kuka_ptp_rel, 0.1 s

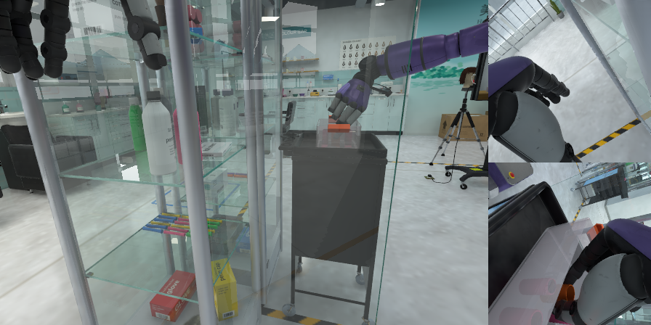R joints 80 103 -88 78 143 -76 -136, 509 -922 327, 50 0 -86, 1 100 0, 17, tips 26 51 218, 27 109 219, 12 79 110, -18 75 98, -39 73 89. L joints 98 8 -67 79 53 -98 62, 872 -29 589, 0 0 -100, -100 0 0, 168, tips 26 19 216, 37 -182 218, 7 -183 219, -22 -184 213, -49 -181 180. Torso joints 409. Camera 544 287 540, 31 -91 -28, -95 -31 -4

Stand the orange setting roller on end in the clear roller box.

R: PTP_REL {A1 -0.01, A2 0.11, A3 -0.02, A4 0.21, A5 -0.01, A6 0.10, A7 0.03}
R: GRIP(1.1)
L: PTP_REL {A1 -0.01, A2 0.04, A3 0.02, A4 0.05, A5 0.01, A6 -0.01, A7 0.01}
